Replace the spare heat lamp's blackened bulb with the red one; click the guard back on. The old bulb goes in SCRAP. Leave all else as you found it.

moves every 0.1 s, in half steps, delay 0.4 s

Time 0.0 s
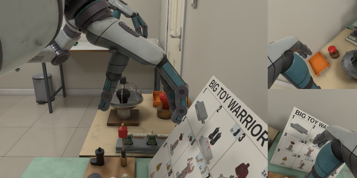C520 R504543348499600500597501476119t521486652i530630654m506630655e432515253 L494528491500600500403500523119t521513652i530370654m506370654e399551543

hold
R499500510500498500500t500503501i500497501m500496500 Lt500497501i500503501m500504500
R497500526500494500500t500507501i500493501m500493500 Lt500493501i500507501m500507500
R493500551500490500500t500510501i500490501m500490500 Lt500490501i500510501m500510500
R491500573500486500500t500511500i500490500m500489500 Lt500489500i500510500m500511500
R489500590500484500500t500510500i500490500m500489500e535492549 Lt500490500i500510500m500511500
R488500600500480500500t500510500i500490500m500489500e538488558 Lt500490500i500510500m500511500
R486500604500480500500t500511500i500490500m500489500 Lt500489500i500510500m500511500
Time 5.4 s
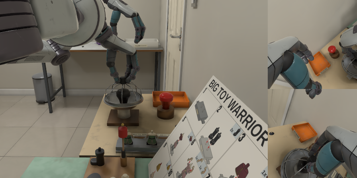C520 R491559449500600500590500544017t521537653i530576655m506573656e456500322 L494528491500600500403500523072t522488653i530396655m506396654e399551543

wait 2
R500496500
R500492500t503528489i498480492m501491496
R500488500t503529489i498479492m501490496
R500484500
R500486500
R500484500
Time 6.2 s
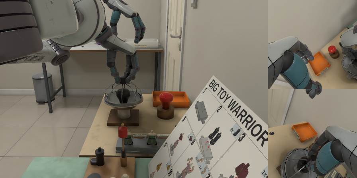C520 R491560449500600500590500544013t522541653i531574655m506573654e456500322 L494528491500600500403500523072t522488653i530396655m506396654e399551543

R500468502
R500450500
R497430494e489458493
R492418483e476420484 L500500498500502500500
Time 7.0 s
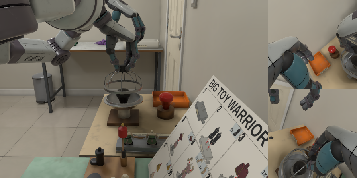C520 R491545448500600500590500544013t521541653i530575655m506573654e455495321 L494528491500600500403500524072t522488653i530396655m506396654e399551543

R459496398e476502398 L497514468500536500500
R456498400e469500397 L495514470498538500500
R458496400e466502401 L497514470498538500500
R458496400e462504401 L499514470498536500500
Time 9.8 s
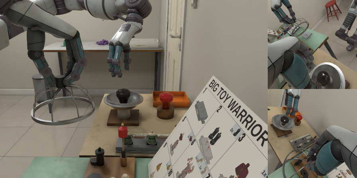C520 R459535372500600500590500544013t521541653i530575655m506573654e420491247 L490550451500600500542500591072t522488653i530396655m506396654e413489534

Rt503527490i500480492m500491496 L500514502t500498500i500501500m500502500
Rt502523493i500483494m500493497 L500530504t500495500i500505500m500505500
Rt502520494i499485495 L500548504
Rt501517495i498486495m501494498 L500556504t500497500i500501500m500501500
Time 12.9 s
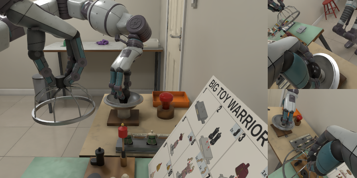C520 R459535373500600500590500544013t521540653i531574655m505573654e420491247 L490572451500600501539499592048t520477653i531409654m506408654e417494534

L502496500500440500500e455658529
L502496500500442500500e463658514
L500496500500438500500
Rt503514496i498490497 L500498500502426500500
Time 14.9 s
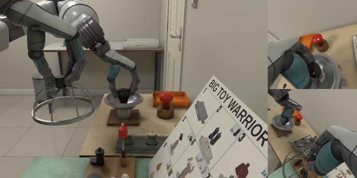C520 R459535373500600500590500544014t522540653i529575655m506573655e420491247 L492571450501600499417500444047t523477653i530409655m506409654e413496537

L498506502502418504500e552462434
L496504502500440504500
L496506502500468502500
hold
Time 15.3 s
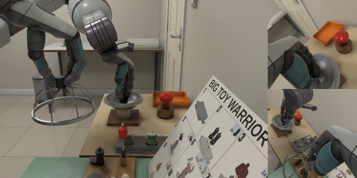C520 R459535373500600500590500544014t522540653i529575655m506573655e420491247 L493571451501600499473500404047t522477654i530409655m506409654e431476518

Rt500513496
hold
Lt500487498i500508499m501504499
Lt500496500i500502500m500501500
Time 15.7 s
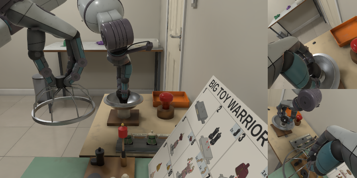C520 R459535373500600500590500544014t522540653i529575655m506573655e420491247 L493571451501600500509500400047t522477654i530409655m506409654e438471509

Lt500501500i500499500m500499500
L498506500
Lt499501500i500499500m500499500
Li500499500m500499500
Lt499503500i500497500m500496500
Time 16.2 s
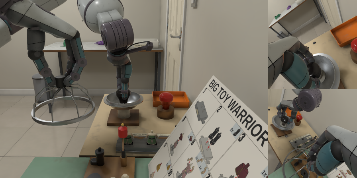C520 R459535373500600500590500544014t521540653i529575655m506573655e420491247 L492571451501600500509500400048t522477654i530409655m506409655e439471508

Lt499505500i500494500m500495500
Lt499504500
Lt500501500i500497500
L500500500500504500500m500499500
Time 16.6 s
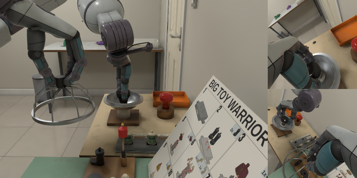C520 R459535373500600500590500544014t521540653i529575655m506573655e420491247 L492571451500600500509500400053t522480654i530407655m506407655e439471508

L500500500500516500500
L500498498500538500500t500499500
L500498498500570500500
L500498498498598498500
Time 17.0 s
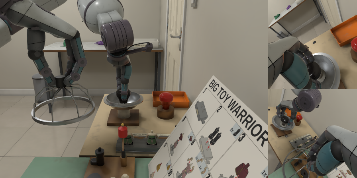C520 R459535373500600500590500544014t521540653i529575655m506573655e420491247 L492571451500600500509500400061t521484654i530402655m506403655e439471508

L498498500498608498500
L496498500498608496500
L498498498498596496500
L498500498498582496500
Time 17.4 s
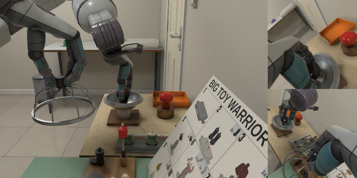C520 R459535373500600500590500544014t521540653i529575655m506573655e420491247 L492571451499600501473500404060t521483654i530402655m506402655e435472512

L500500500498574498500
L498500500498566498500
L498498500498560498500
L498500500498558498500e453682529
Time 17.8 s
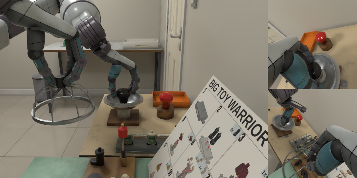C520 R459535373500600500590500544014t521540653i529575655m506573655e420491247 L492571450499600501416500446060t521482654i530402655m506402655e418486531

L500500500498558498500e455658517
L498502502498566498500e454616507
L498500502498574498500
L498498502498580500500e472544503
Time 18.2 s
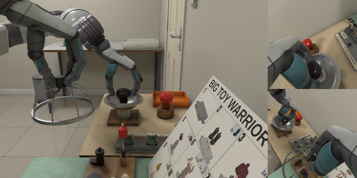C520 R459535373500600500590500544014t521540653i529575655m506573655e420491246 L492571450499600501400499490060t521482654i530402655m506402655e404515544

L500498502498584500500
L500500502498586500500
L500500500498586500500
L500498500498586500500
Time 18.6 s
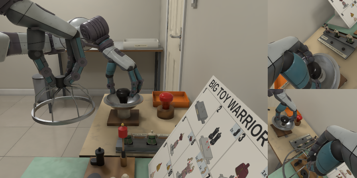C520 R459535373500600500590500544014t521540653i529575655m506573655e420491247 L491572450500600501408500539060t521482654i530402655m506402655e395541546

Rt499513496i500488496 L500498500498586500500
L500500502500586502500
L500500502500586502500e566348473
L500500502500588502500
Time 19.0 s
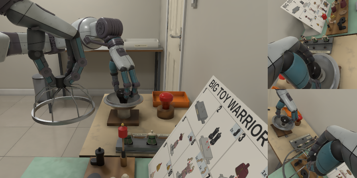C520 R459535373500600500590500544014t521540653i529575655m506573655e420491247 L491572450501600501448500586060t521482654i530402655m506402655e395540546

L500502500500594502500
L502502500502598502500
Rt502513497 L502502498502606502500
L502502498502610502500
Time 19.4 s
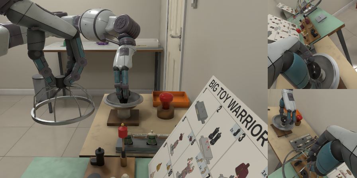C520 R459535373500600500590500544014t520540653i530574655m506573655e420491247 L490571451501600500509500600060t521482654i530402655m506402655e405516544

L502502498502614502500
L500502500504614502500e580446418
L502502500504614500500
L502500500504608500500e550456435
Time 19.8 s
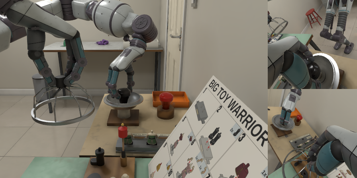C520 R459535373500600500590500544014t520540653i530574655m506573655e420491247 L491571451502600499573500568060t521482654i530402655m506402655e423495531

L502500500504588500500
L500498500504562500500
L500500500504532500500
Rt503514496
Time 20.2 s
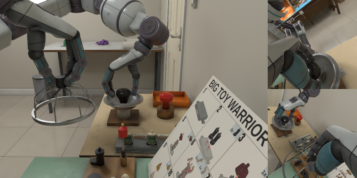C520 R459535373500600500590500544014t520540653i530574655m506573655e420491247 L491572451501600498600499494060t521482654i530402655m506402655e439485516

L500500500
L500500500502500500500
Lt500497500i500503500m500502500
Lt500494500i500505500m500505500
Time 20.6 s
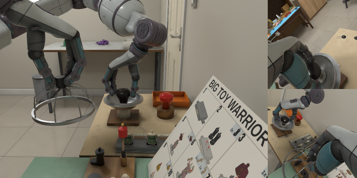C520 R459535373500600500590500544014t520540653i530574655m506573655e420491247 L491571452500600499591500458060t521482654i530402655m506402655e443481510

Li500505500m500505500
Lt500500499i500506500m500505500
Li500506500m500505500
Li500506500m500505500
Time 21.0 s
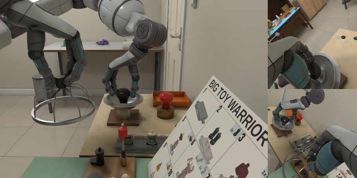C520 R459535373500600500590500544014t521540653i530574655m506573655e420491247 L491571452500600500591500458058t522481654i530403655m506403655e443481510

Li500501500m500505500
Lt500494500i500503499m500501499
Lt501487499i499507498m500502499
Lt501481497i499512497m500504498
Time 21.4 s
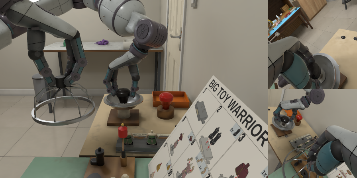C520 R459535373500600500590500544014t521540653i530574655m506573655e420491247 L491571452500600500591500458051t521481653i530409655m506409655e443481510

L500498500500496500500t501482497m500505498
L500496500500482500500t501482497i500513497m500507498
L498496500500462500500
L498494500500430500500
L498494500500402500500
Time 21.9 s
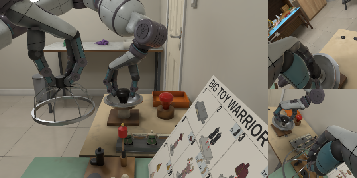C520 R459535373500600500590500544014t521540653i530574655m506573655e420491247 L492572452500600500591500458048t521478653i530410654m506410654e443481510

L498494500500388502500
L498492500498386502500
Rt504513496 L500492500498386500500
L500492500498388500500e410550580
